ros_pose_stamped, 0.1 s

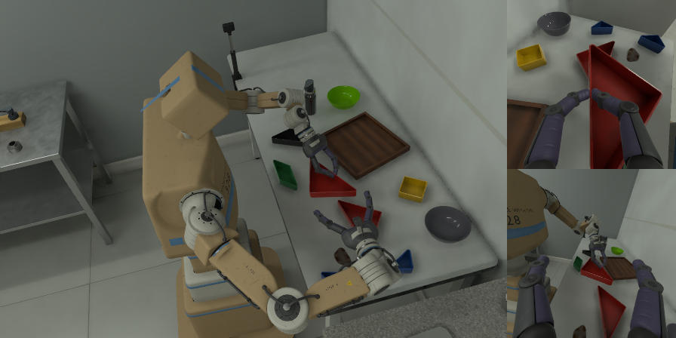R 410 -234 305, -10 99 -7, 99 11 13, 126, tips 0 -74 146, 0 74 147. L 463 39 123, 38 -67 -64, -86 -51 2, 0, tips 0 5 145, 0 -8 145. Base. Camera 152 -960 1290, 3 68 -73, 98 -16 -11
right_pose: {position: {x: 0.4098, y: -0.2339, z: 0.3045}, orientation: {x: -0.453, y: -0.574, z: -0.491, w: 0.473}}
right_gripper: {position: 0.1261}
right_thumb: {thumb_x: 0.0000, thumb_y: -0.0744, thumb_z: 0.1461}
right_index: {index_x: 0.0000, index_y: 0.0736, index_z: 0.1467}
left_pose: {position: {x: 0.4626, y: 0.0393, z: 0.1235}, orientation: {x: 0.788, y: -0.447, z: 0.362, w: 0.218}}
left_gripper: {position: 0.0000}
left_thumb: {thumb_x: 0.0000, thumb_y: 0.0049, thumb_z: 0.1450}
left_index: {index_x: 0.0000, index_y: -0.0079, index_z: 0.1454}
base: {forward: 0.0000, left: 0.0000, turn_left: 0.000}

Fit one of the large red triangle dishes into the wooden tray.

right_pose: {position: {x: 0.4099, y: -0.2338, z: 0.3046}, orientation: {x: -0.453, y: -0.574, z: -0.491, w: 0.473}}
left_pose: {position: {x: 0.4850, y: 0.0925, z: 0.1251}, orientation: {x: 0.834, y: -0.353, z: 0.383, w: 0.179}}
left_thumb: {thumb_x: 0.0000, thumb_y: -0.0191, thumb_z: 0.1297}
left_index: {index_x: 0.0000, index_y: 0.0274, index_z: 0.1211}
